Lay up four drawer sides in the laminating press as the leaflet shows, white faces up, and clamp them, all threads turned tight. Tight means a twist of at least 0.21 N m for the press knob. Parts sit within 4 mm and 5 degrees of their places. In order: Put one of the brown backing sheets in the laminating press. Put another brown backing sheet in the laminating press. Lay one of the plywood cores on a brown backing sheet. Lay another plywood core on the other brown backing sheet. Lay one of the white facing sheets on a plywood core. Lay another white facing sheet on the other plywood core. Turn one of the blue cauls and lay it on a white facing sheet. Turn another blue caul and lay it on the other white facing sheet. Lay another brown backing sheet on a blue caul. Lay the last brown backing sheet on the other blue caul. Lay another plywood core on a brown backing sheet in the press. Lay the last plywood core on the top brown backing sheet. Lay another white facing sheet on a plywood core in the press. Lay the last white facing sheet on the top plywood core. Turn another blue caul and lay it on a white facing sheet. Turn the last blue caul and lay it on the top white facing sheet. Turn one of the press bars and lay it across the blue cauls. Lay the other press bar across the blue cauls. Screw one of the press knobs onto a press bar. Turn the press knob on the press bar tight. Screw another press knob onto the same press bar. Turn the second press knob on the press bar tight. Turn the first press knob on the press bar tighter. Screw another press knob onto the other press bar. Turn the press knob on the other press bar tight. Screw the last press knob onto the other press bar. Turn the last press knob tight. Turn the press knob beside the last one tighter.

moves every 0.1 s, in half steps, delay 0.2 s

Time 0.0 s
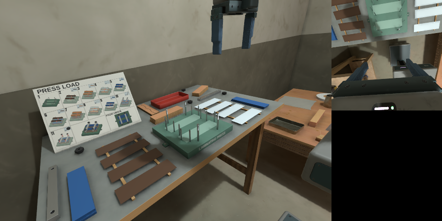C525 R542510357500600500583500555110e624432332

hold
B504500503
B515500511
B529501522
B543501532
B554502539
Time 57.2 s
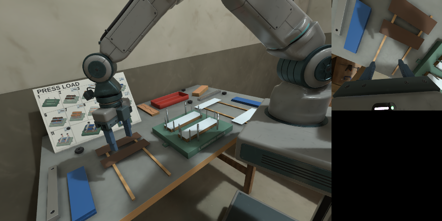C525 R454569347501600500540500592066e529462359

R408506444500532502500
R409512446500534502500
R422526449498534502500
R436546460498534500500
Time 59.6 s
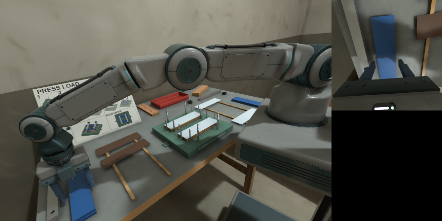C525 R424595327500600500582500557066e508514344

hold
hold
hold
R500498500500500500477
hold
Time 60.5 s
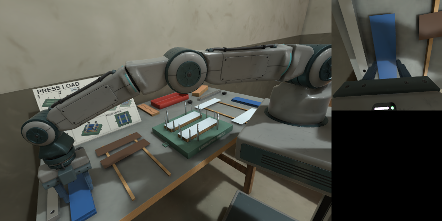C525 R424597327500600500582500557054e507516344

R498450500500494500500
R498424502500486500500
R505406505500476500500
R513398512500468500500
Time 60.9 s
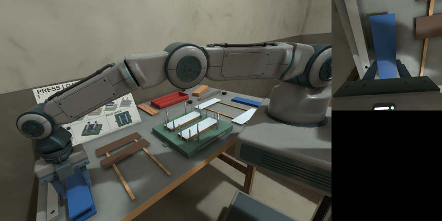C525 R424590327500600500580500559054e508513344

R528408527500464500500
R549432549500462500500
R568460567500462500500
R580482577500464500500
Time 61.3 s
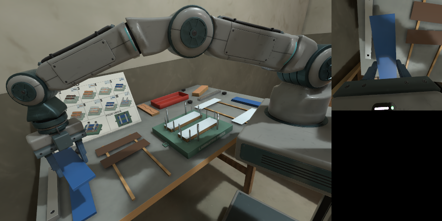C525 R428571331500600500565500576054e511497346

R584494578500466498500
R586500578500466498500
R585500580500466498500
R585498580500468498500
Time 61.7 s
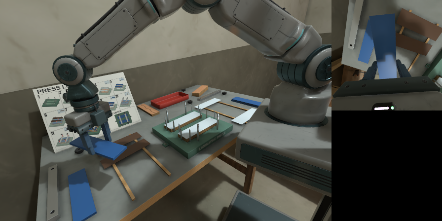C525 R443568346500600500543500590054e521473356

R583498581500468500500
R583498581500466500500
R585498580500466500500
R585498580500468498500
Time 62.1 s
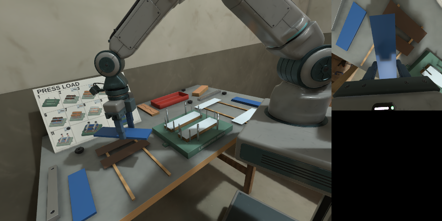C525 R460568363499600500520500598054e531460366

R585498580500468498500
R583500581500468500500
R583500581500466500500
R583498581500466500500
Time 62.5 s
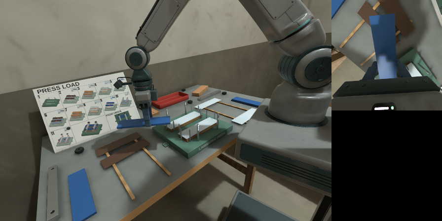C525 R478568380500600499497501600054e542452376

R582498579500468500500
R582498579500468500500
R582500579500466500500
R583500581502466500500
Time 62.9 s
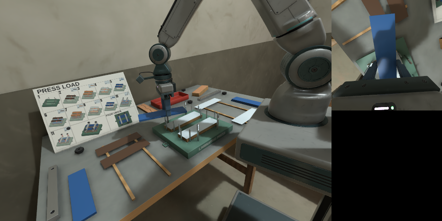C525 R495568396500600499473500596054e553446385

R577504574502468500500
R564514562500470500500
R544524544500474500500
R523528524500482500500
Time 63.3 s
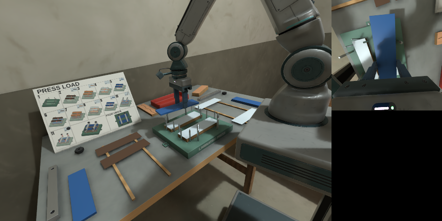C525 R511569412500600500451500587054e563443392

R510522508500490500500
hold
hold
hold
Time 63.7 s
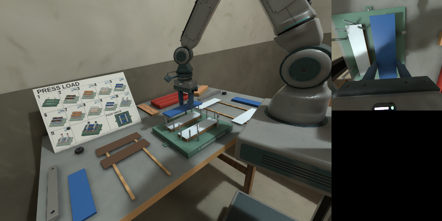C525 R515574417500600500441500581054e564444397

hold
R498510500
R498522500500498500500
R498536500
R500544500
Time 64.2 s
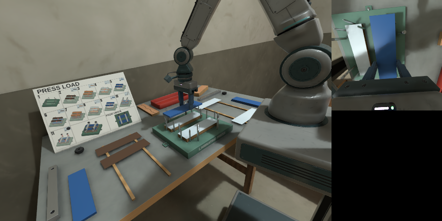C525 R515574417500600500441500581054e563444398

R502544500
R502538500
R500528498
R500520500
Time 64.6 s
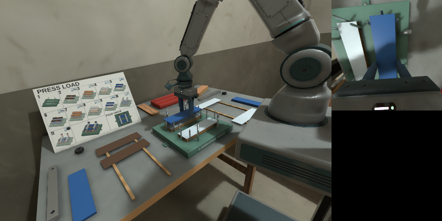C525 R515583417500600500441500580054e558449401

hold
hold
hold
R500500500500500500512
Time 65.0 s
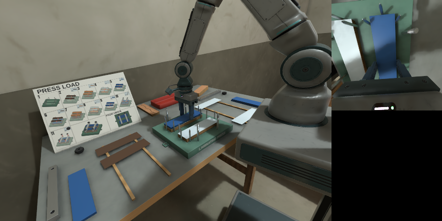C525 R515587417500600500441500580054e555451403

hold
hold
hold
R500498500
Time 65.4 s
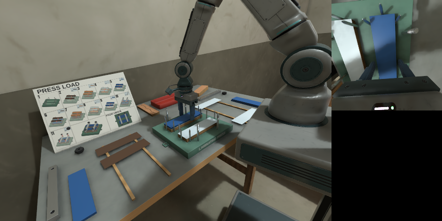C525 R515587417500600500441500580066e555451403

R500486500
R500468500500502500500
R497444497500508500500
R492428491500518500500
R472428473500528498500
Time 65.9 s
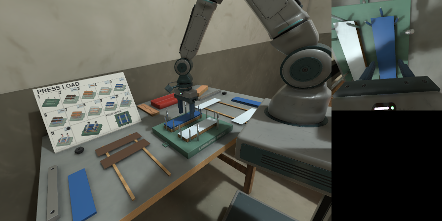C525 R515583417500600500441500581066e557450402

R451442453500534498500
R431466437500536498500
R423486428500534500500
R421498425500532500500
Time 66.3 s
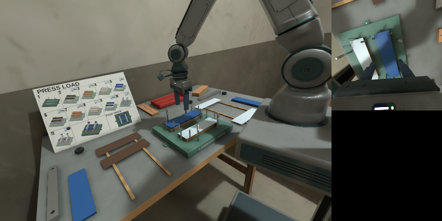C525 R508569410500600500459500591066e562443393

R421500425500532500500
R420500423500532500500
R422502422500532500500e449522454
R420502423500530500500
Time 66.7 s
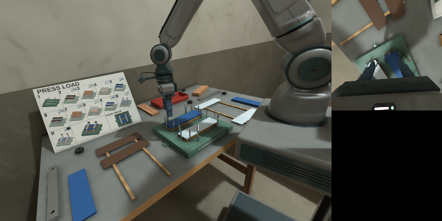C525 R492569394500600500482500598066e553446385

R420500423500530500500
R421500425500532502500
R421500425500532502500
R421500425500530500500
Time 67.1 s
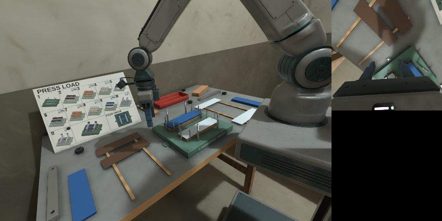C525 R475569378501600500504500600066e542451376

R421500425500530500500
R421502425500530500500
R421502425500532500500
R420502423500532502500
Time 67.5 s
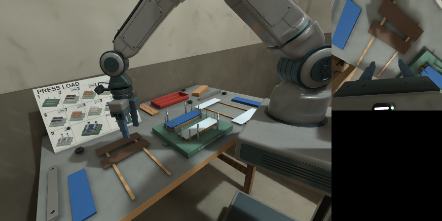C525 R459569362501600500526500597066e532459367

R420500423500530502500
R420500423500530502500
R421502425500532500500
R423510428500532500500
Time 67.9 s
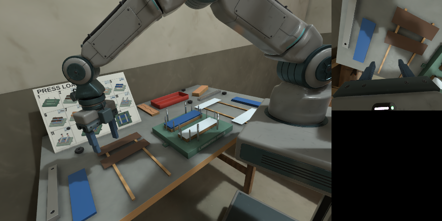C525 R443569346501600500547500588066e523471357

R429522433500534502500
R444544447500534502500
R459564462500532502500
R477574480498528502500
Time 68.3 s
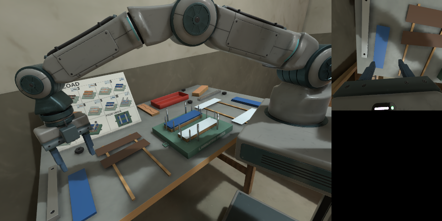C525 R428572331501600500567499574066e513491348

R491574494498524502500
R498556500500518500500
R500540500500512500500
R500518500
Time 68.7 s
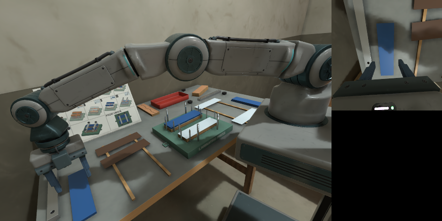C525 R424587328500600500580500560066e508509345

hold
hold
R500500500
hold
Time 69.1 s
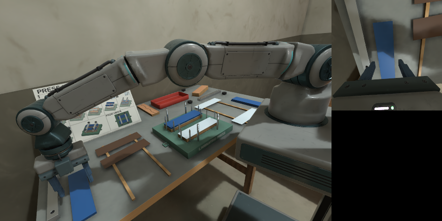C525 R424590328500600500582500557066e508512344

hold
R501512496
R504524491
R504534491
R503534493
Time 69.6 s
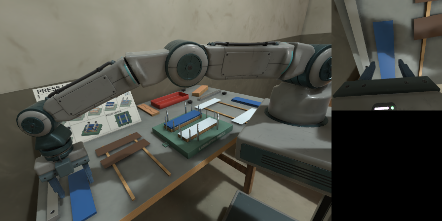C525 R424592327500600500582500557066e508512344

R502528498
R500518500
R502510502
hold
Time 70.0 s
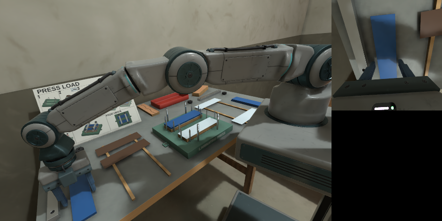C525 R424598326500600500582500557066e508516343

R500500500
hold
hold
R500498500500500500477
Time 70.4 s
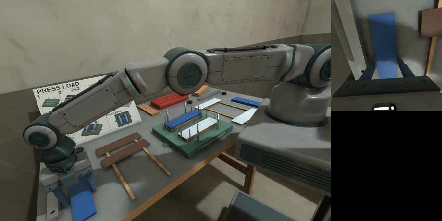C525 R425599326500600500582500557066e507517343

hold
hold
hold
R500496500
R500482500
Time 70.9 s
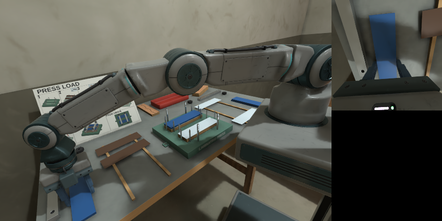C525 R425599326500600500582500557054e507517343

R500464500500498500500
R500438502500490500500
R500416502500482500500
R505398505500472500500
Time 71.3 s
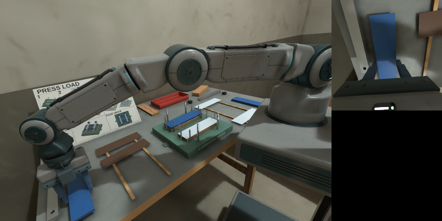C525 R424594326500600500581500558054e508515343

R514396509500466500500
R538412525500462500500
R564436542500462500500
R585464555500462500500
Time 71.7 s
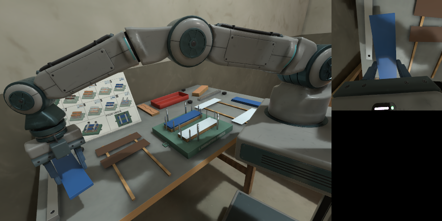C525 R426574327500600500567500574054e510501345

R595484562500464500500
R597496563500466498500
R597498563502468498500
R599498563502468498500
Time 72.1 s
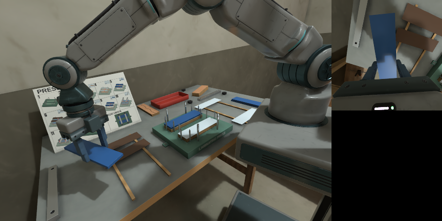C525 R443568339499600500545501589054e521475351

R599500563500466498500
R598498565500466498500
R598498565500468500500
R598498565500468500500
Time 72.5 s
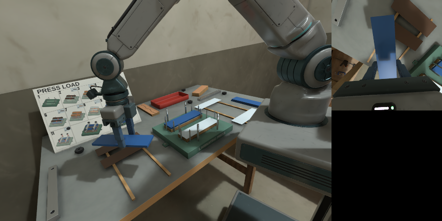C525 R463568352500600500523500597054e532459360

R597498563500468500500
R595498564500468498500
R597498563500466498500
R597500563500466500500
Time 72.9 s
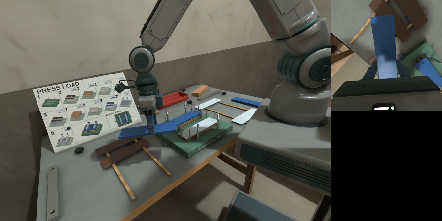C525 R483568365499600500500500600054e545449368

R597500563500468500500
R597498563500468500500
R595498564500466498500
R595498564500466498500
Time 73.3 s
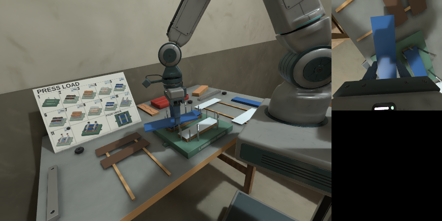C525 R503568378500600500476500597054e557442375

R593502562500468500500
R583510554502470500500
R568520543502472500500
R541526528500476500500
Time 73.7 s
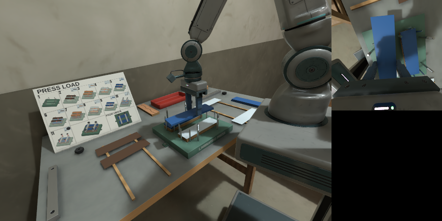C525 R522568392500600499454500589054e569437380

R519526512500484500500
R505516503
R500506500
hold
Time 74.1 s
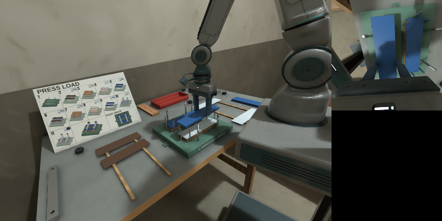C525 R530573397500600500441500581054e571437384

hold
R500500500497500503500
R500502500495500507500
R500518500495500507500
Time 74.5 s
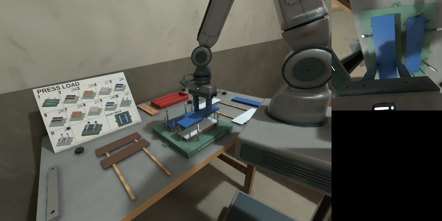C525 R530574397500600500441500581054e570438384

R500536500495500505500
R500552498
R500554500
R502544500
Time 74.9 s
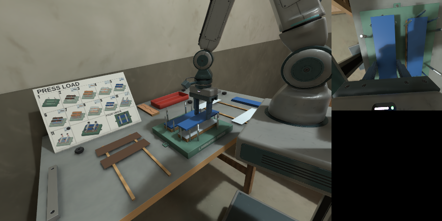C525 R530579396496600496441500581054e568439388

R500528500
R500514500
hold
R500502500500500500500
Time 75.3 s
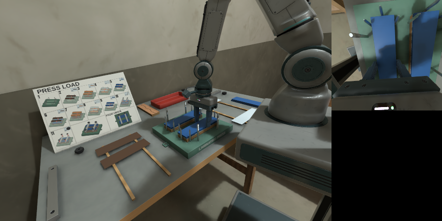C525 R530587396495600496441500581054e560445393

hold
R500500500
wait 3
R500500500500500500512
hold
hold
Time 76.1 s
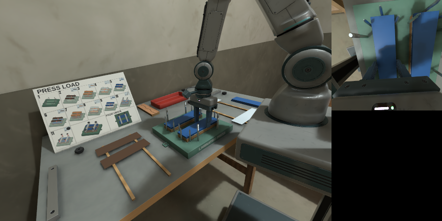C525 R530587396495600496441500581054e559445393

R500488500
R500474500502500498500
R498452500503500495500
R491434498503500495500
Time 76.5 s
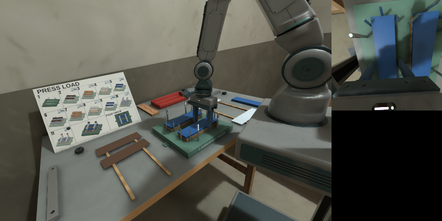C525 R530586396495600496441500581066e560444393

R468430493503500495500
R440438486503498495500
R412460480503498495500
R401482476502498498500
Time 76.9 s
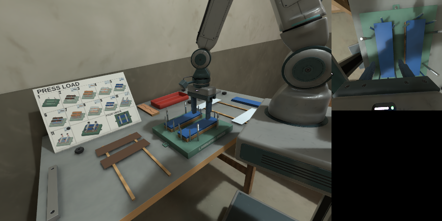C525 R527574396498600499441500581066e569438385

R398496475
R397500475500498500500
R396500473500496500500
R394500473
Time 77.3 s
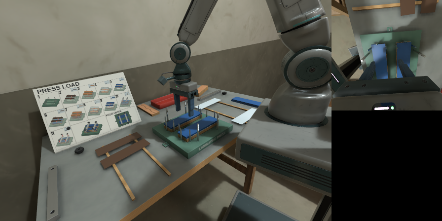C525 R508569391500600500440500580066e562441383

R396500473
R397502475500498502500
R397502475
R397502475500498500500
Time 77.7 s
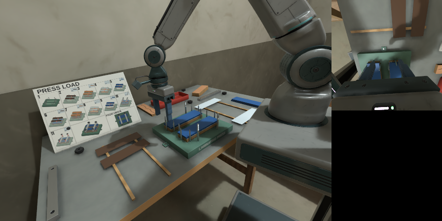C525 R487569385501600500439500579066e548448383

R398506475
R402516474498498502500
R418540481498498502500
R440562486500498502500
